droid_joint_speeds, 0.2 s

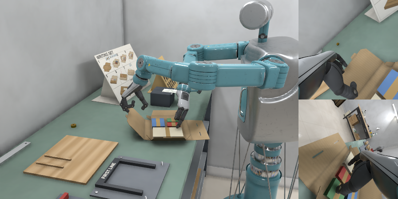R joints 95 5 -100 95 70 -41 -9, 439 149 29, 34 6 -94, -18 98 0, 50, tips 15 2 124, 15 91 125, 6 44 74. L joints 107 37 -98 80 79 -71 47, 617 217 96, -23 0 -97, -97 -2 23, 36, tips 15 -11 112, 15 -81 113, 6 -44 74. Torso joints 255. Base. Camera 336 1349 583, 18 -92 -35, -98 -19 -1

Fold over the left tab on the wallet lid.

[0.00, 0.00, 0.00, 0.00, -0.01, 0.00, 0.01, 0.50, 0.000, 0.000, 0.000, 0.000, 0.000, 0.000, 0.000, 0.000, 0.000, -0.04, -0.28, 0.10, -0.69, 0.13, -0.01, -0.44, 0.64, 0.000, 0.000, 0.000, 0.000, 0.005, 0.000, 0.000, 0.000, 0.000, 0.000, 0.000, 0.000, 0.00]
